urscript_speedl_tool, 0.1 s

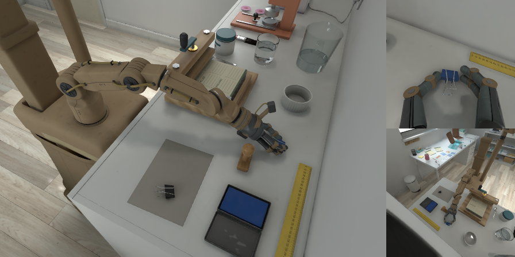R 248 563 417, 84 50 -21, -11 -21 -97, 33, tips 0 -24 122, 10 23 123, -10 23 123. Camera 1440, 1 77 64, 100 -1 0

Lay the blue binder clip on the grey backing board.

speedl(in_tool([0.000, 0.000, 0.000, 0.00, 0.00, 0.00]), a=5)
rq_move(186)
set_thumb([0.000, -0.027, 0.000])
set_index([0.000, 0.028, 0.000])
set_middle([0.000, 0.026, 0.000])
